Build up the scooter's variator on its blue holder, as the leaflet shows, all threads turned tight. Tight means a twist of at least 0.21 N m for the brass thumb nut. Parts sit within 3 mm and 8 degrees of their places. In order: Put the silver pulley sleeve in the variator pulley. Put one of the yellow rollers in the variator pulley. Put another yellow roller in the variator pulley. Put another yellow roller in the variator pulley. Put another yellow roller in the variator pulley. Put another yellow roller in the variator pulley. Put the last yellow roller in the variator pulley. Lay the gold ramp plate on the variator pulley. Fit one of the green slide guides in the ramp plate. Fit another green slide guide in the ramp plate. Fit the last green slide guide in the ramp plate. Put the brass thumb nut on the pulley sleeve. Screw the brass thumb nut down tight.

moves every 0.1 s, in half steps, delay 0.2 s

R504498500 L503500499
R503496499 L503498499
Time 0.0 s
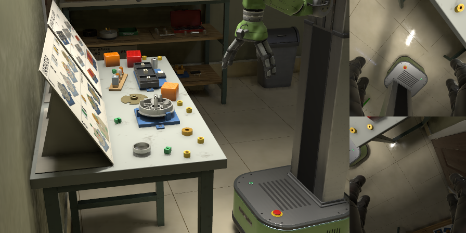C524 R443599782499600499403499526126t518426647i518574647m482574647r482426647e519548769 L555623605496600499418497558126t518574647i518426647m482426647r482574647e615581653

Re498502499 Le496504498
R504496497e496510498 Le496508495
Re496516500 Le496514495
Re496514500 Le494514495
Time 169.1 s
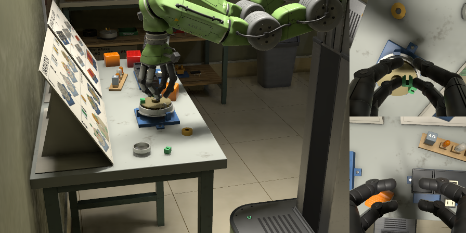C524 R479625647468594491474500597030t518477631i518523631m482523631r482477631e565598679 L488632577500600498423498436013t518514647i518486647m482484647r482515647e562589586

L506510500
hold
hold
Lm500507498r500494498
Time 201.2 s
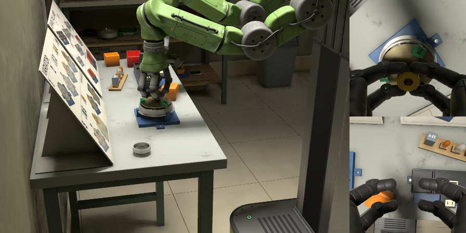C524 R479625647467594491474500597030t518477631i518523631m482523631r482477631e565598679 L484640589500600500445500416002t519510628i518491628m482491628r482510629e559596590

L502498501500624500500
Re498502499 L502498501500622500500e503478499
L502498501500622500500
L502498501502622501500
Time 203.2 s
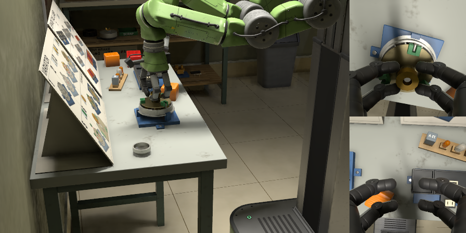C524 R479626647467594491474500597030t518477631i518523631m482523631r482477631e565598679 L484640589500600500450500587021t519518631i518481631m482481631r482519631e560589590

L502498501498380499500
L504500501500378500500
L502498501500378500500
L503498499500378500500
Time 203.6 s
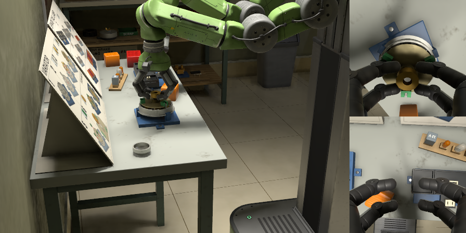C524 R479625647467594491474500597030t518477631i518523631m482523631r482477631e565598679 L484640589500600500402500518020t519518631i518482631m482482631r482518631e559592590

L503498499500380500500
L502498501500378500500
L502500501500378500500
L502498501500378500500
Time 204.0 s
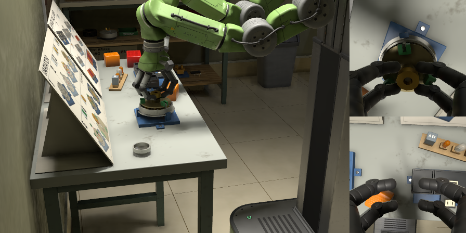C524 R479625647467594491474500597030t518477631i518523631m482523631r482477631e565598679 L484640589500600500422500437020t519518631i518482631m482482631r482517631e559595590

L502500501500380500500
L502498501500378500500
L502498501500378500500
L503498499500380500500
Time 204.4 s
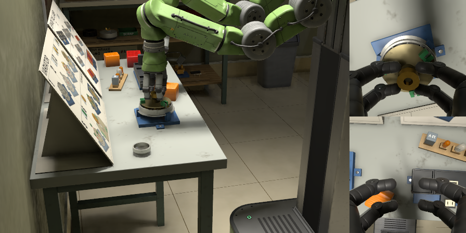C524 R479625647467594491474500597030t518477631i518523631m482523631r482477631e565598679 L484640589500600500497500400020t519518631i518482631m482482631r482517631e559597590

L503498499500380500500
L502498501500378500500
L502498501500378500500
L502498501500378500500
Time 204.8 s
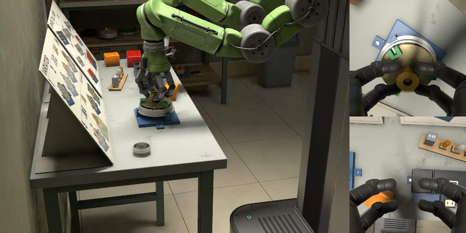C524 R479625647467594491474500597030t518477631i518523631m482523631r482477631e565598679 L484640589500600500574500433020t519518631i518482631m482482631r482517631e558599590

L502498501500378500500
L502498501500378500500t500499500i500502500m500502500r500498500
L503500499500380500500t500496500i500505500m500505500r500495500
L503498499499382502500t500496500i500505500m500505500r500495500
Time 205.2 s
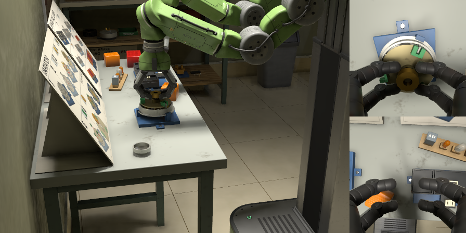C524 R479625647467594491474500597030t518477631i518523631m482523631r482477631e565598679 L484640589500600500599500514020t519518631i518482631m482482631r482517631e557601590

L503498499500416500500t500496500i500505500m500505500r500495500
L502498501500464500500t500497500i500505500m500505500r500500499
Lt500497500i500499500m500500499r500501500
Lt500500499i500503498m500503498r500496498
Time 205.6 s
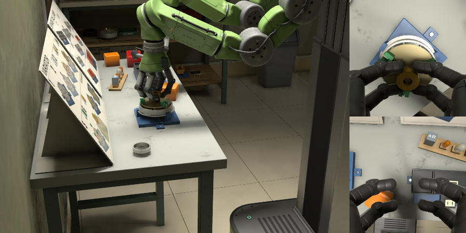C524 R479625647467594491474500597030t518477631i518523631m482523631r482477631e565598679 L484640589500600500562500579011t519514631i518487631m482487631r482513631e557601590

L504498501500504500500t499494495i500512492m500512492r500486492
L502498501500538500500t499491493i500517489m500517489r500482489
L502498501500584500500m500516490r500483490
L502496501499616502500i500514491m500515491
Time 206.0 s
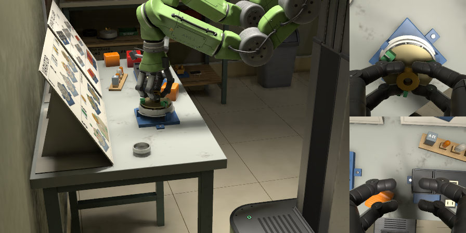C524 R479626647467594491474500597030t518477631i518523631m482523631r482477631e565598679 L484640589500600500560500580008t519512630i518489630m482489630r482512630e557602590

L504494501499624502500t501492495i500514492m500515491r500484491
L504494501500622500500
L502496501500622500500t500493496i500513493m500514492r500487493
L502496501500622500500t500495497i500512493m500512493r500489494
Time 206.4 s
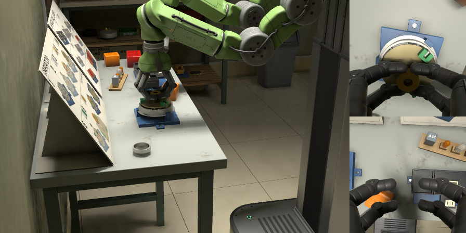C524 R479626647468594491474500597030t518477631i518523631m482523631r482477631e565598679 L484641589500600500598500522003t518510628i518492628m482491629r482509629e558601590

L504494501500624500500t499496498i500510495m500509495r500490495
L504496501500624500500t500497498i500509495m500508495r500491495
L502496501500624500500t500498498i500508496m500507496r500492496
L502496501500622500500i500506496m500506496r500493496
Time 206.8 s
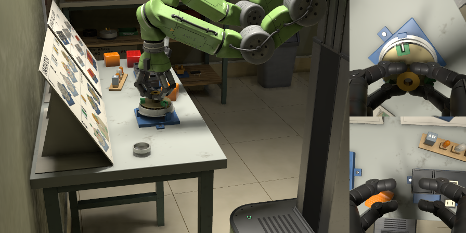C524 R479625647467594491474500597030t518477631i518523631m482523631r482477631e565598679 L484641589500600500580500440003t519510629i518491629m482492629r482509629e558600590

L503496499500622500500i500506497m500505497r500494497
L503498499500622500500
L503498499500624500500t499498498
L503498499500624500500i500507496
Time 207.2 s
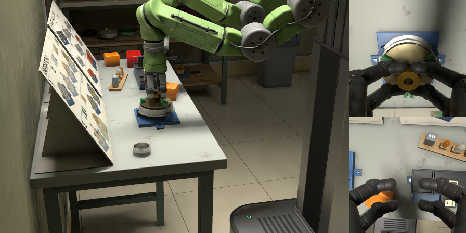C524 R479625647467594491474500597030t518477631i518523631m482523631r482477631e565598679 L484641589500600500505500400004t519511629i518491630m482491630r482509630e558598590

L502498501500622500500
L502496501500622500500t500497498m500507496r500493496
L502496501500622500500
L500496500500622500500t500496498i500508496r500492496
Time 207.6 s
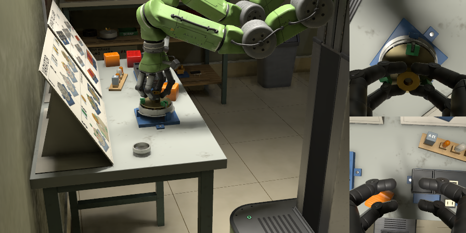C524 R479625647467594491474500597030t518477631i518523631m482523631r482477631e565598679 L484641589500600500426500432005t518511629i518491630m482491630r482509630e559596590

L500496500499622502500i500508495
L502496501499624502500m500507495
L502496501500624500500
L500496500500622500500
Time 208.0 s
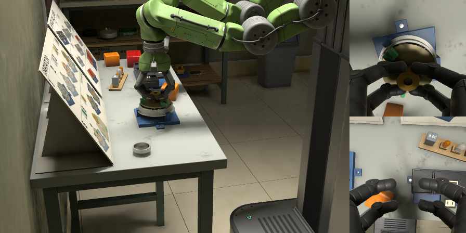C524 R479625647467594491474500597030t518477631i518523631m482523631r482477631e565598679 L484641589500600500401500513004t518511629i518491630m482491630r482509629e560593590

L502496501500622500500
L502496501500622500500
L501496503500622500500
L501496503500622500500
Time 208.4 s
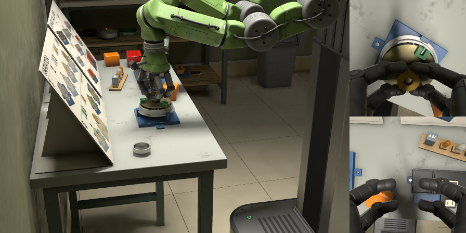C524 R479625647467594491474500597030t518477631i518523631m482523631r482477631e565598679 L484641589500600500446500584004t518511629i518491629m482491629r482509630e560590590

L501496503500620500500t500498499i500506497m500506497r500494497
L501496503500584500500t500499500i500503499m500503499r500497499
L501496503500530500500t500501500i500499500m500499500r500501500
L501498503500466500500
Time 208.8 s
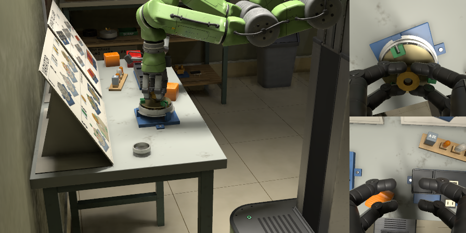C524 R479625647467594491474500597030t518477631i518523631m482523631r482477631e565598679 L484641589500600500529500596004t518511629i518491629m482491629r482509630e561587590

L502498501500414500500t500502499i500499499m500498499r500501499
L502498501500384500500t500503499i500498499m500498499r500502499
L502498501500376500500t500505500i500495499m500495499r500506500
L502498501500376500500t500506501i500494500m500494500r500507500
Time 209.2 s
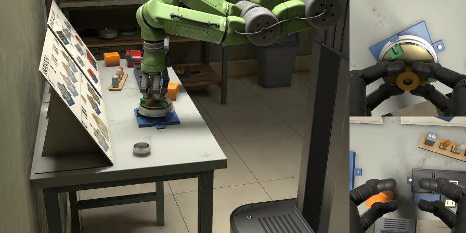C524 R479625647467594491474500597030t518477631i518523631m482523631r482477631e565598679 L484641589500600500517500598008t518513630i518489630m482489630r482510630e560587590

L502498501500378500500t500503501i500494501m500494501r500507501
L502500501500378500500r500504501
L504498501500378500500t500499501i500499501m500499501r500501501
L504500500500378500500r500499500
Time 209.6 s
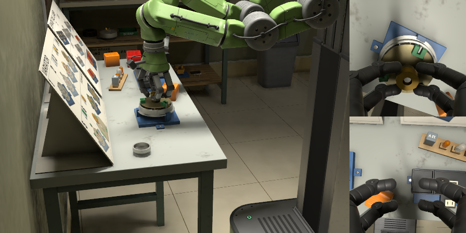C524 R479626647467594491474500597030t518477631i518523631m482523631r482477631e565598679 L484641589500600500436500577019t518518630i518483630m482483630r482517630e560590590

L502500501500380500500m500501500r500499500
L502498501500380500500
L502498501500378500500
L502498501500378500500
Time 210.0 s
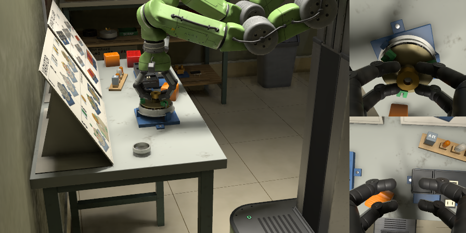C524 R479625647467594491474500597030t518477631i518523631m482523631r482477631e565598679 L484641589500600500400500501020t518518631i518482631m482482631r482518630e560593590

L502500501500378500500
L502500501501380498500
L503498499500378500500
L503498499500378500500
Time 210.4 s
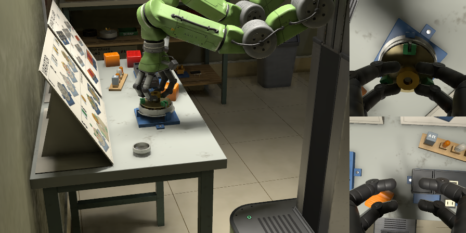C524 R479625647467594491474500597030t518477631i518523631m482523631r482477631e565598679 L484641589500600500435500424020t518517631i518482631m482482631r482518630e559596590

L502498501500380500500
L502498501500380500500
L502498501500378500500
L502500501500378500500
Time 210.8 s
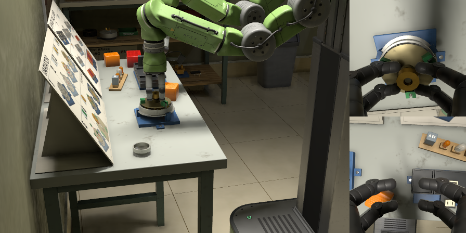C524 R479625647467594491474500597030t518477631i518523631m482523631r482477631e565598679 L484641589500600500515500401020t518517631i518482631m482482631r482518630e558598590

L502498501500378500500
L502498501500378500500
L503498499500378500500
L503498499500380500500
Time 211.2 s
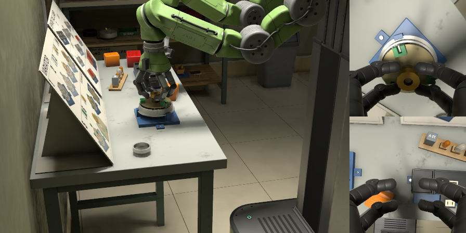C524 R479625647467594491474500597030t518477631i518523631m482523631r482477631e565598679 L484641589500600500585500448020t518517631i518482631m482482631r482518630e558600590

L502498501500380500500t500499500i500502500m500502500r500499500
L502498501499378502500t500495500i500505500m500505500r500495500
L502498501499380502500i500505500
L504498500500418500500t500496500i500505500m500505500r500495500
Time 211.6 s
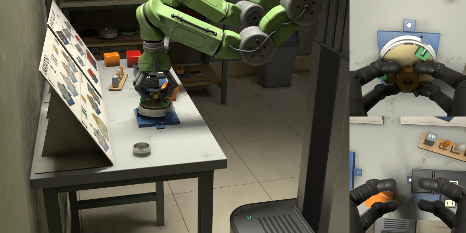C524 R479625647467594491474500597030t518477631i518523631m482523631r482477631e565598679 L484641589501600500595499530019t518517631i518482631m482483630r482518630e557601590

L502498501500464500500t500497500i500505500m500499500r500495500
L502498501t500500499i500502499m500502499r500498499
Lt500494495i500511493m500512493r500489493
L502498501500504500500t500489491i500518487m500520487r500482487
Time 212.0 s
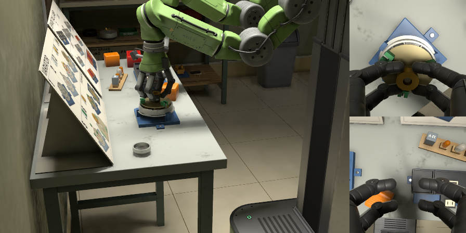C524 R479625647467594491474500597030t518477631i518523631m482523631r482477631e565598679 L484641589500600500562500578009t518513631i518488631m482486631r482513631e557602590

L502498501500538500500t500488491i500521485m500521485r500480485
L502496501502584501500t500488494i500518489m500519489r500481489
L502494501502614501500t500490495i500515491m500516491r500484491
L504494501499622502500t500491496i500514493m500515493r500485493
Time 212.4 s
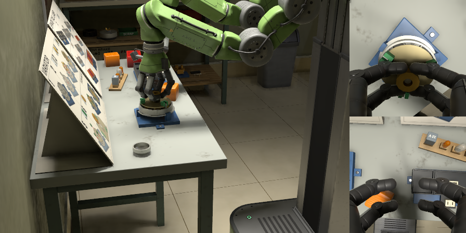C524 R479626647468594491474500597030t518477631i518523631m482523631r482477631e565598679 L484641589501600500569500572001t518510628i518492628m482491628r482509628e557602590

L502494501499624502500t500493496i500512493m500513493r500487493
L502496501500622500500t500495497i500510495m500511494r500489495
L502496501500622500500t500496498i500508496m500508495r500492496
L502496501500622500500t500497498i500506497m500506496r500494497
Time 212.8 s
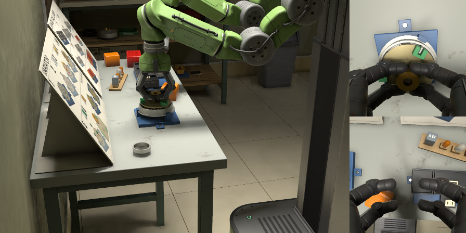C524 R479625647467594491474500597030t518477631i518523631m482523631r482477631e565598679 L484641589500600500600500497001t518509629i518492629m482491629r482509629e558601590

L502498501500624500500t500498498i500504497m500505497r500495497
L502498501500622500500t500499499i500504498m500504498r500496498
L502498501500622500500i500503498
L502498501500622500500i500504498
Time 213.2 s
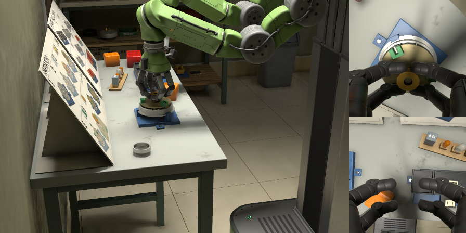C524 R479625647467594491474500597030t518477631i518523631m482523631r482477631e565598679 L484641589500600500563500422003t518510630i518491630m482491630r482510630e558599590

L502498501500622500500t500497498i500505497m500505497r500494497
L502498501500624500500
L502498501500622500500
L502498501499622502500r500493497
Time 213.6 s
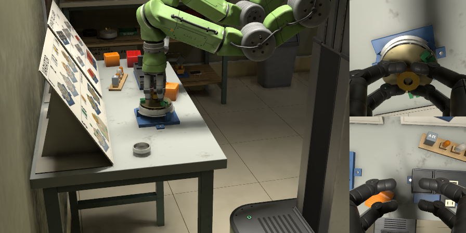C524 R479625647467594491474500597030t518477631i518523631m482523631r482477631e565598679 L484641589500600500481500402004t519511630i518491630m482491630r482510630e558598590

L502498501499622502500
L502498501500624500500i500506497m500506497
L502498501500622500500
L502498501500622500500
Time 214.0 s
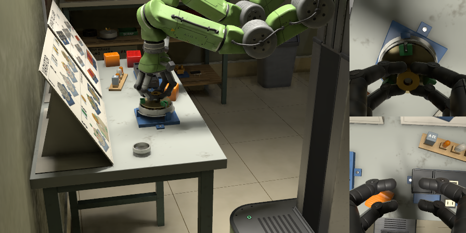C524 R479625647467594491474500597030t518477631i518523631m482523631r482477631e565598679 L484641589500600500413500451004t519510630i518491630m482491630r482510630e559595590

L502498501500622500500
L502498501500622500500
L502498501499622502500
L502498501499622502500
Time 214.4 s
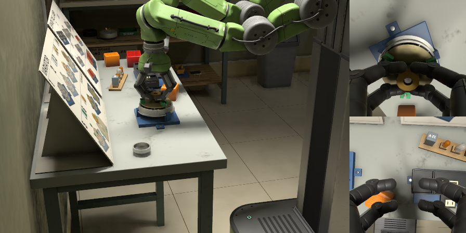C524 R479625647467594491474500597030t518477631i518523631m482523631r482477631e565598679 L484641589500600500406500535003t519510630i518491630m482491630r482510630e560593590

L502498501500622500500
L501498503500622500500
L502498501500624500500
L502498501500620500500t500498499i500504498m500505497r500495497
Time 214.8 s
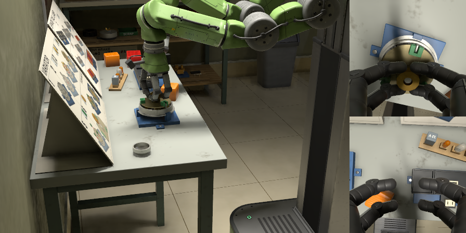C524 R479625647467594491474500597030t518477631i518523631m482523631r482477631e565598679 L484641589500600500466500594003t519510630i518491630m482491630r482510630e560590590

L502498501500582500500t500499500i500502499m500502499r500498499
L502498501500530500500t500501500i500499500m500499500r500501500
L502498501500466500500t500501500
L502498501500414500500t500502500i500498500m500498500r500501500
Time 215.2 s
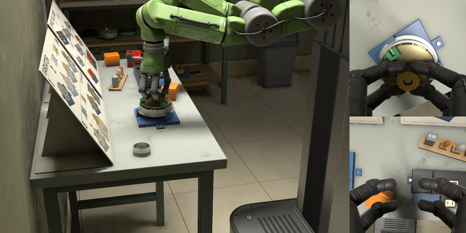C524 R479626647467594491474500597030t518477631i518523631m482523631r482477631e565598679 L484641589500600500542500591004t519510630i518491630m482490630r482510630e561587590

L502498501499386502500t500503500i500498500m500498500r500502500
L502498501499378502500t500505500i500495500m500495500r500505500
L502498501500378500500t500506500i500493500m500493500r500507500
L502498501500378500500i500493500m500493500r500507500
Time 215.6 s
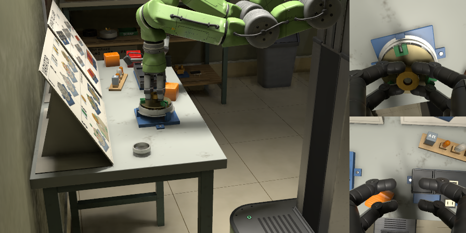C524 R479625647467594491474500597030t518477631i518523631m482523631r482477631e565598679 L484641589500600500496500600008t519513630i518489630m482488630r482512630e560589590

L502498501500378500500t500501500m500497500r500504500
L502498501500378500500i500499500r500500501
L503500499500378500500m500501500
L502500501500378500500
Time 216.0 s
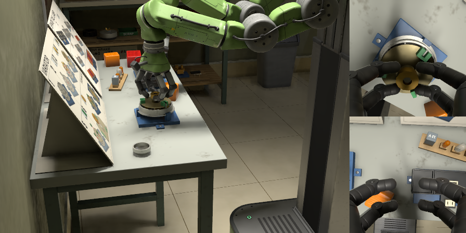C524 R479626647467594491474500597030t518477631i518523631m482523631r482477631e565598679 L484641589500600500421500561021t519518630i518482630m482481630r482519630e560592590

L502498501500378500500
L502498501500380500500
L502498501500380500500
L503500499500378500500i500501501
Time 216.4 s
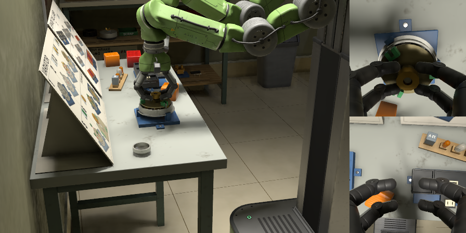C524 R479625647467594491474500597030t518477631i518523631m482523631r482477631e565598679 L484641589500600500402500479020t519517630i518482630m482482630r482518631e559594590

L502498501500378500500
L502500501500378500500
L502498501500380500500
L502498501500380500500
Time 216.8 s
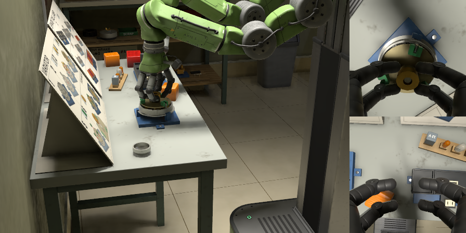C524 R479625647467594491474500597030t518477631i518523631m482523631r482477631e565598679 L484641589500600500452500412019t519517630i518482631m482482630r482517631e559597590

L502498501500378500500
L502498501500378500500
L503498499500378500500
L503498499500378500500
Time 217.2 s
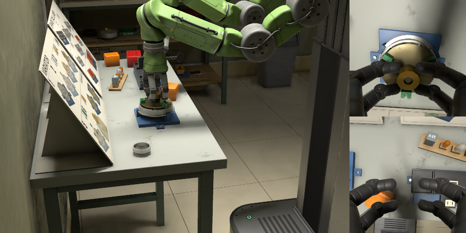C524 R479625647467594491474500597030t518477631i518523631m482523631r482477631e565598679 L484641589500600500535500406019t519517630i518483631m482482630r482517631e558599590

L502498501502378501500
L502498501500380500500
L503498499500378500500
L504498501500378500500t500499501i500502500m500501501r500498500
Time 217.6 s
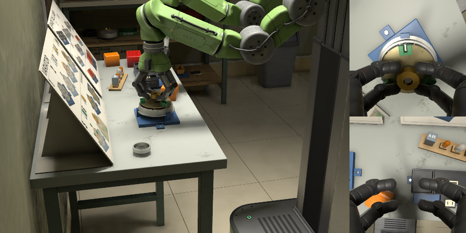C524 R479625647467594491474500597030t518477631i518523631m482523631r482477631e565598679 L484641589500600500594500466019t519517630i518483631m482482630r482517631e558600590

L502500501500378500500t500496501i500505500m500505501r500495500
L502498501500382500500t500496500i500505500m500505500r500495500
L503498499499418502500t500496500i500505500m500506500r500495500
L502498501499464502500t500496500i500505500m500501500r500500499
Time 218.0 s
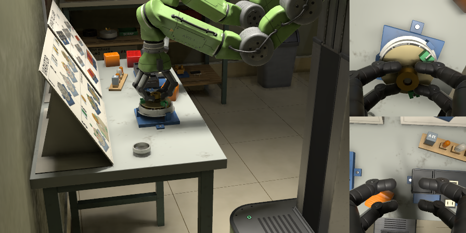C524 R479625647467594491474500597030t518477631i518523631m482523631r482477631e565598679 L484641589500600500587500550016t519516631i518484631m482483631r482516631e557601590

L502498501500492500500t500499500i500506500
Lt500502499i500506499m500499499
Lt500503499i500507499
L504500501500504500500t500497498i500505497m500505497r500496498
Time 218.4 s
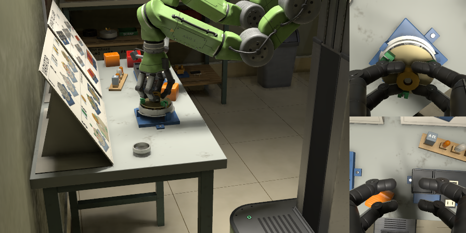C524 R479625647467594491474500597030t518477631i518523631m482523631r482477631e565598679 L484641589500600500562500578007t519512631i518489632m482487631r482514631e557602590

L504498501500536500500t500490496i500513491m500514493r500486493
L504498501500578500500t500485492i500520484m500521487r500479487
L504498501500606500500t500486491i500523482m500521485r500478485
L504496501500612500500t500487491i500523483m500520486r500479486
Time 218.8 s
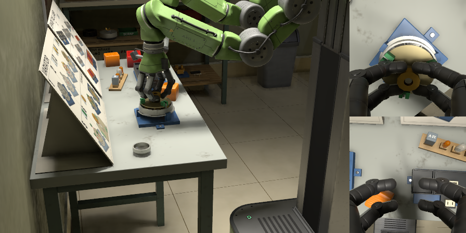C524 R479626647468594491474500597030t518477631i518523631m482523631r482477631e565598679 L483641589500600500569500572004t519511629i518492631m482489629r482513630e557602590

L504496501499614502500t499488492m500520487r500480487
L504494501499612502500i500521485m500519488
L504494501500614500500t499488492i500522484m500520487r500480487
L502496501500612500500
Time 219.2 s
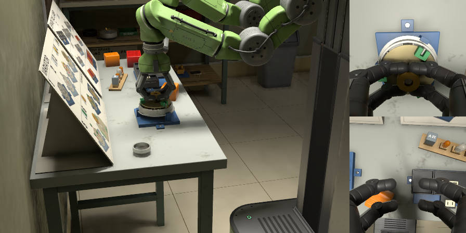C524 R479626647468594491474500597030t518477631i518523631m482523631r482477631e565598679 L483642589500600500600500504000t519508628i518493629m482492628r482509628e558601590

L502496501500612500500
L503496499499612502500
L503496499500612500500
L503496499500614500500
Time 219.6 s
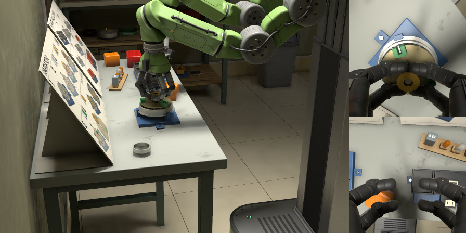C524 R479625647467594491474500597030t518477631i518523631m482523631r482477631e565598679 L484641589500600500573500432000t518508629i518493629m482492629r482509628e558600590

L502496501500614500500
L502496501500612500500
L500496500500612500500
L500496500499612502500
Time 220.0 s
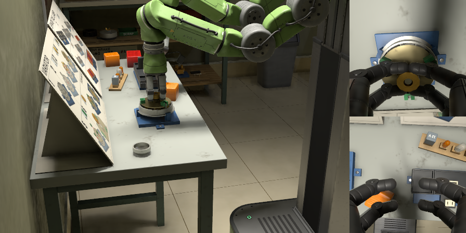C524 R479626647468594491474500597030t518477631i518523631m482523631r482477631e565598679 L484642589500600500501500400000t518508629i518494630m482492629r482509628e558598590

L500496500499600502500
L500496500500584500500
L500496500500576500500
L502496501500574500500
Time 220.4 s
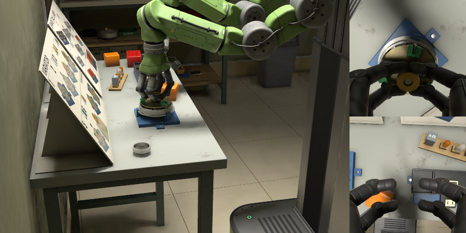C524 R479625647467594491474500597030t518477631i518523631m482523631r482477631e565598679 L484642589500600500432500427000t518508629i518493630m482492629r482509628e559597590

L502496501500574500500
L501496503500574500500
L501496503499574502500
L501496503500574500500
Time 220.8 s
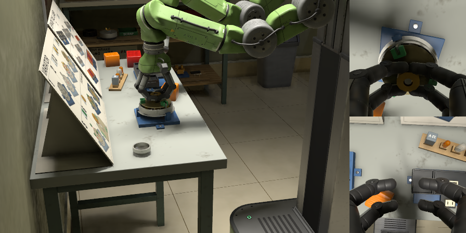C524 R479626647468594491474500597030t518477631i518523631m482523631r482477631e565598679 L484642589501600500404501472000t518508629i518493630m482492629r482509628e559595590

L501496503500574500500
L501496503500574500500
L501496503500574500500
L501496503500574500500
